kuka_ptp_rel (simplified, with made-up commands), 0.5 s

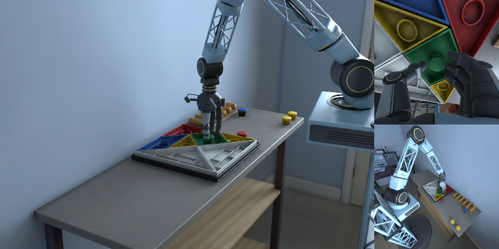R joints -21 41 -31 122 44 29 41, 598 -49 64, 0 -1 -100, 9 -100 1, 47, tips 0 -36 175, 30 33 178, 0 34 179, -30 33 178. Torso joints 595. Camera -6 1749 805, 34 -87 -35, -93 -36 0

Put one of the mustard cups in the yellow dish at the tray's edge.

PTP_REL {A1 6.42, A2 -5.20, A3 -1.91, A4 3.98, A5 -3.70, A6 0.66, A7 -7.46}
